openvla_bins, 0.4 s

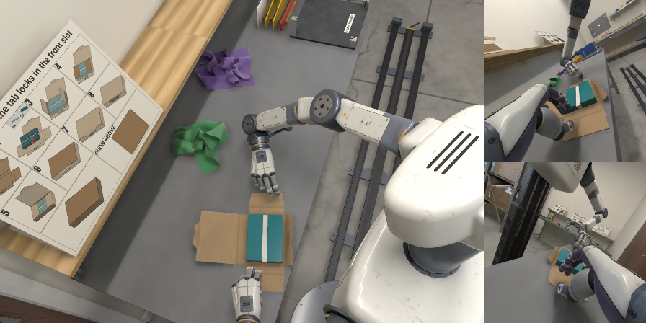R 106 91 1211, 29 86 43, -9 47 -88, 20, tips 15 29 124, 24 64 125, 6 64 125, -10 40 66, -21 39 60. L 44 343 1056, 19 -4 98, 16 99 1, 20, tips 15 -29 124, 24 -64 125, 6 -64 125, -10 -40 66, -21 -39 60. Base. Camera 1132, -9 -50 -86

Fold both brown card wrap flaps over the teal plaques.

128 128 128 128 128 128 53 128 128 128 128 128 128 128 128 128 128 128 128 128 128 128 156 144 127 134 153 155 54 128 128 128 128 128 128 128 128 128 128 128 128 128 128 128 128 128 128
